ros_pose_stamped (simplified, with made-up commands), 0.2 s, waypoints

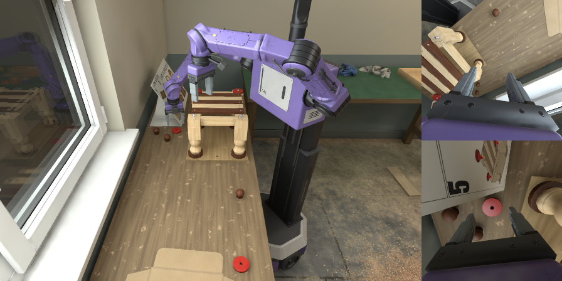R 430 -433 64, 0 0 -100, -96 27 0, 74. L 465 -26 423, 0 1 -100, 95 30 0, 66. Base. Camera 893 802 897, -39 -70 -60, -87 49 0
right_pose: {position: {x: 0.4297, y: -0.4326, z: 0.0643}, orientation: {x: -0.605, y: 0.796, z: 0.000, w: 0.001}}
right_gripper: {position: 0.0741}
left_pose: {position: {x: 0.4651, y: -0.0263, z: 0.4234}, orientation: {x: -0.590, y: -0.808, z: -0.003, w: 0.002}}
left_gripper: {position: 0.0661}
base: {forward: 0.0000, left: 0.0000, turn_left: 0.000}

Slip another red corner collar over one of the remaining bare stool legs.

right_pose: {position: {x: 0.4298, y: -0.4318, z: 0.0391}, orientation: {x: -0.606, y: 0.796, z: 0.000, w: 0.000}}
left_pose: {position: {x: 0.4654, y: -0.0262, z: 0.4234}, orientation: {x: -0.590, y: -0.808, z: -0.003, w: 0.002}}
base: {forward: 0.0000, left: 0.0000, turn_left: 0.001}
